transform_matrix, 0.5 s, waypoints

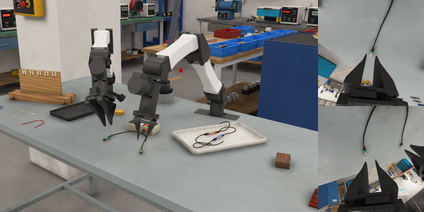R 520 42 63, 45 36 -82, -19 93 30, 24. L 547 207 47, 35 -2 -94, -43 89 -17, 24. Camera 1588 839 564, -83 -45 -31, -48 88 1
right matrix: -0.875 -0.186 0.447 0.520 -0.017 0.934 0.356 0.042 -0.484 0.304 -0.821 0.063; gripper: 0.024
left matrix: -0.834 -0.431 0.345 0.547 -0.465 0.885 -0.017 0.207 -0.298 -0.175 -0.938 0.047; gripper: 0.024

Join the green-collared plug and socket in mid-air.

right matrix: -0.878 -0.178 0.445 0.521 -0.013 0.937 0.348 0.043 -0.479 0.299 -0.825 0.059; gripper: 0.023
left matrix: -0.830 -0.432 0.354 0.547 -0.470 0.882 -0.025 0.210 -0.301 -0.187 -0.935 0.047
